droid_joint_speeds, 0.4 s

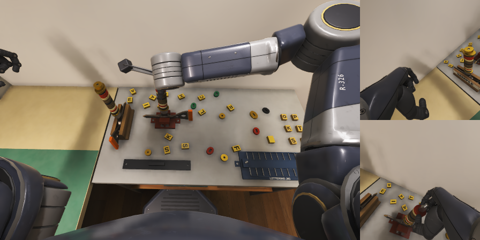R joints 7 100 -100 99 59 -76 109, 468 77 978, 2 20 -98, 100 -9 0, 12, tips 17 28 107, 18 64 108, 7 45 63, -10 43 56, -22 42 51. L joints 85 74 -46 83 84 -96 -19, 419 499 1079, -1 -9 -100, -98 18 0, 26, tips 16 -19 107, 16 -75 108, 6 -44 74, -10 -40 66, -21 -39 59. Torso joints 566. Base. Head 1 60. Camera 100 3 1410, 50 1 -87, 2 -100 0

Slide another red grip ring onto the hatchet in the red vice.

[0.02, 0.05, -0.02, 0.02, 0.04, 0.03, 0.01, 1.00, 0.001, -0.003, 0.002, -0.001, 0.009, 0.004, 0.000, 0.000, 0.000, 0.000, 0.000, 0.000, 0.000, 0.000, 0.000, 0.00, 0.01, 0.01, 0.00, 0.01, -0.01, 0.01, 0.74, 0.000, 0.000, 0.000, 0.000, 0.000, 0.000, 0.000, 0.000, 0.000, 0.000, 0.000, 0.000, 0.000, 0.000, 0.000, -0.005, 0.000, 0.000, 0.000, 0.00, 0.00]
